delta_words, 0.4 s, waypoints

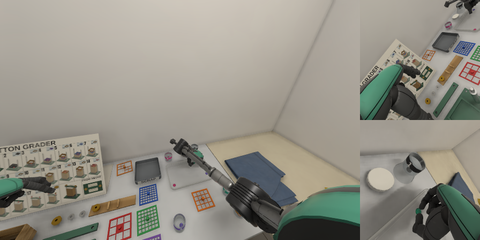R 100 600 520, 9 99 -10, 77 -1 64, 2, tips 17 34 106, 18 59 107, 6 43 69, -10 40 61, -21 40 55. L -397 366 156, -1 100 1, -11 1 -99, 96, tips 15 12 123, 24 -105 124, 6 -106 125, -10 -40 66, -22 -39 60. Base. Camera 617, 1 48 87, 100 -2 0

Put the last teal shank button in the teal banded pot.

R up 11 tipaway 0 close 2t500502499i500499499m500501498r500501499l500501499 L right 0t500500500i499500500r500500500l501500500 B500500500
